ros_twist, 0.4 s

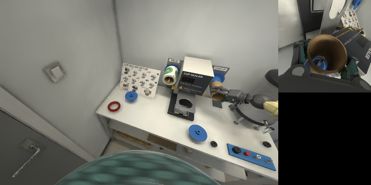R 694 -521 293, 72 44 -53, 18 62 77, 80. Base. Camera 131 4 841, 70 5 -72, 7 -100 0

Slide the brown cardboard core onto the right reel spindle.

twist: {linear: {x: 0.032, y: -0.010, z: 0.001}, angular: {x: 0.00, y: 0.00, z: 0.00}}
gripper: {position: 0.079}
cmd_vel: {linear: {x: 0.000, y: 0.000}, angular: {z: 0.000}}
